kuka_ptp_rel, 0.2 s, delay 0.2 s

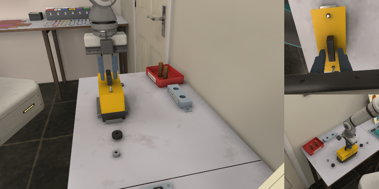R joints -33 16 128 0 37 -81, 391 214 940, -1 0 -100, 91 41 -1, 26. Torso joints 493. Base. Camera 605 -312 1182, -18 86 -49, 98 20 -1

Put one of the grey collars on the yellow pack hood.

PTP_REL {A1 0.11, A2 -1.54, A3 -0.52, A4 0.01, A5 2.04, A6 0.39}
GRIP(28.5)
